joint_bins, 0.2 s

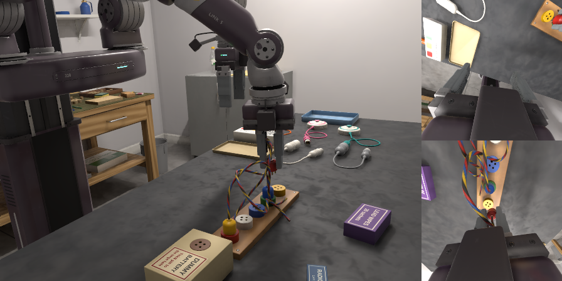R joints -21 69 15 44 3 49 97, 575 20 85, 2 5 -100, -97 -23 -3, 21. L joints -5 28 19 108 0 25 12, 423 160 182, 0 0 -100, 13 -99 0, 94. Torso joints 791. Camera 816 -615 341, -49 82 -29, 87 50 -6

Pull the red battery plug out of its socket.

131 100 149 156 127 103 71 1 128 128 128 128 128 128 128 255 128
